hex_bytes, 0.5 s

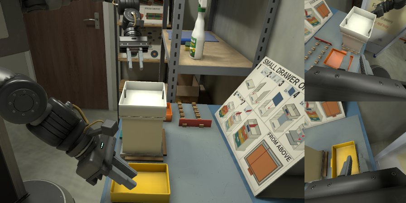R -34 388 366, 71 71 1, 1 1 -100, 21. L -50 268 793, 14 67 -73, -98 0 -19, 29. Base. Camera 1332, 2 46 89, 100 -4 0

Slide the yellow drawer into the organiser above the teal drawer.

7B28098E37FC8007ECCF3800800800800800800BC5800800800
